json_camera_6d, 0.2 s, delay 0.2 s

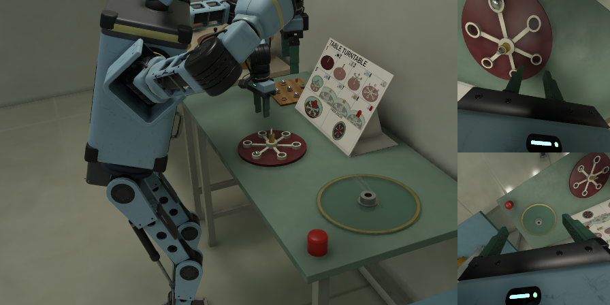R 154 -232 1398, 7 86 50, -8 -50 86, 110. L 117 -144 1948, 8 87 49, -52 -38 76, 40. Base. Camera 976, -7 -86 -50
{"right": {"position": [0.154, -0.232, 1.398], "rotation": [-0.994, 0.104, -0.034, -0.082, -0.497, 0.864], "gripper": 0.110}, "left": {"position": [0.117, -0.144, 1.948], "rotation": [-0.851, 0.316, -0.419, -0.519, -0.383, 0.764], "gripper": 0.040}, "base": [0.000, 0.000, 0.000]}

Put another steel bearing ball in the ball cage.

{"right": {"position": [0.154, -0.233, 1.399], "rotation": [-0.994, 0.104, -0.034, -0.082, -0.496, 0.864], "gripper": 0.110}, "left": {"position": [0.144, -0.195, 2.032], "rotation": [-0.669, 0.413, -0.618, -0.739, -0.282, 0.612], "gripper": 0.040}, "base": [0.000, 0.000, 0.000]}
